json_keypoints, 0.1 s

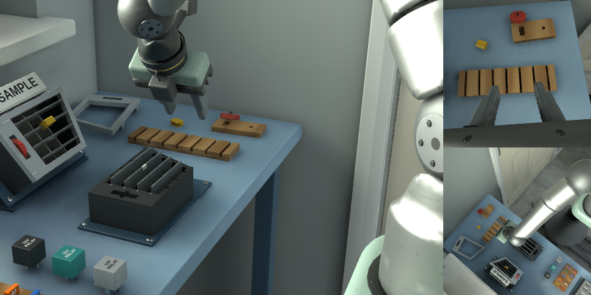R 484 -351 85, 0 -57 -82, -100 -2 1, 46. Base. Camera 40 609 487, 34 -85 -41, -93 -38 2
{"arm": {"points": [483.6, -282.3, 183.5, 516.9, -350.1, 84.7, 451.4, -351.3, 85.1]}, "base": [0.0, 0.0, 0.000]}

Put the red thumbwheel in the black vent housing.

{"arm": {"points": [479.7, -334.4, 177.0, 513.9, -402.4, 78.6, 448.4, -404.2, 78.9]}, "base": [0.1, -0.2, 0.000]}
